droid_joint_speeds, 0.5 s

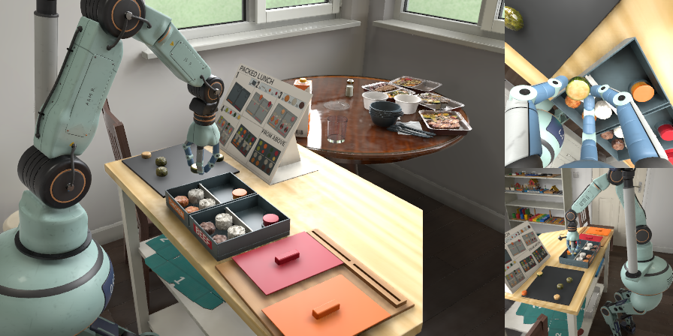R joints -35 13 116 1 43 83, 307 259 102, -8 9 -99, 65 -75 -11, 27, tips 0 -43 146, 9 6 148, -9 6 148. Torso joints 205. Base. Camera 196 -1033 752, 18 88 -45, 98 -20 0

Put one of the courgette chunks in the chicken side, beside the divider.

[0.24, 0.19, -0.16, 0.16, 0.01, -0.45, 0.91, 0.000, 0.000, 0.000, 0.000, 0.000, 0.000, 0.000, 0.000, 0.000, 0.000, 0.000, 0.000, 0.000]
